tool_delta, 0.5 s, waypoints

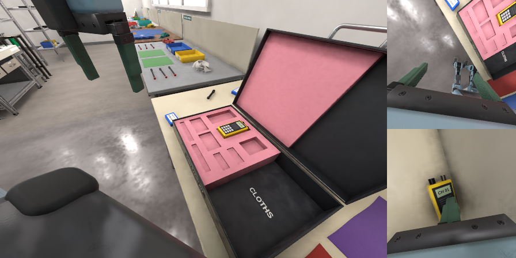R 866 376 -59, 47 86 20, 81 -51 28, 0. L -154 103 242, 0 100 0, 91 0 -42, 110. Base. Head 25 44. Camera 423, 0 70 71, 100 0 0

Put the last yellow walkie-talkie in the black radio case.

R500497504502500500500 L500500500
